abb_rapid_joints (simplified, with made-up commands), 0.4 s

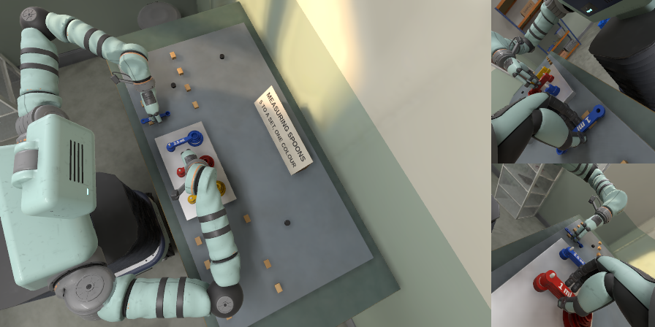R joints 100 54 -54 117 -106 77 155, 483 3 62, 0 2 -100, 4 100 2, 18, tips 13 24 105, 18 55 106, 3 55 105. L joints 59 100 -30 129 -73 69 111, 437 228 26, 0 0 -100, 1 100 0, 11, tips 12 -27 105, 18 -50 106, 3 -51 105. Torso joints 51. Base. Camera 478 -265 898, 19 24 -95, 90 -42 8
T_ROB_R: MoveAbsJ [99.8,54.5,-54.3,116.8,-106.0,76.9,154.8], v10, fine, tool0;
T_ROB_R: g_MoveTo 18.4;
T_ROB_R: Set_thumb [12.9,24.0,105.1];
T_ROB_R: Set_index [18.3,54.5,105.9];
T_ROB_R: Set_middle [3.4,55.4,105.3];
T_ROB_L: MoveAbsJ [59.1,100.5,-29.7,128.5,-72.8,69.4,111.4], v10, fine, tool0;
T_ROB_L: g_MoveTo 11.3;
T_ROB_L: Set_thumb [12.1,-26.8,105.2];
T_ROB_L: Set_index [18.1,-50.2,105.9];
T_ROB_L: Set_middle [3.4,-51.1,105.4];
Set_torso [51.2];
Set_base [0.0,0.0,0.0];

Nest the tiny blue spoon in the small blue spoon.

T_ROB_R: MoveAbsJ [100.2,54.4,-54.2,116.7,-105.9,77.1,154.8], v10, fine, tool0;
T_ROB_R: g_MoveTo 25.6;
T_ROB_R: Set_thumb [12.9,20.0,104.1];
T_ROB_R: Set_index [18.3,57.5,105.5];
T_ROB_R: Set_middle [3.4,58.0,105.3];
T_ROB_L: MoveAbsJ [59.0,100.9,-29.4,128.6,-72.3,69.5,111.2], v10, fine, tool0;
T_ROB_L: g_MoveTo 0.0;
T_ROB_L: Set_thumb [14.2,-43.0,99.4];
T_ROB_L: Set_index [16.9,-40.1,101.7];
T_ROB_L: Set_middle [3.4,-46.8,103.2];
Set_base [0.0,-0.1,0.0];
